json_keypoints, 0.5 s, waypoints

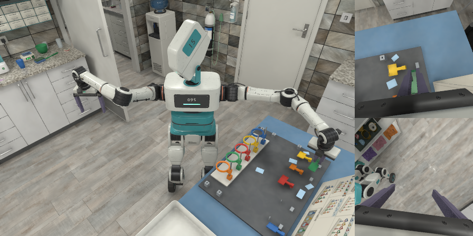R 171 -604 235, 0 0 -100, 0 -100 0, 128. L 381 683 80, -24 23 -94, 69 73 0, 14. Base. Camera 1236 44 1079, -76 -9 -64, -8 100 -5
{"right": {"points": [170.6, -603.5, 354.7, 170.5, -529.5, 234.7, 170.6, -677.5, 234.7]}, "left": {"points": [409.7, 656.3, 193.3, 392.6, 695.9, 80.0, 368.9, 670.9, 80.1]}, "base": [0.0, 0.0, 0.000]}

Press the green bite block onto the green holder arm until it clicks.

{"left": {"points": [410.1, 511.5, 240.5, 399.6, 542.5, 124.6, 380.3, 536.6, 126.5]}}
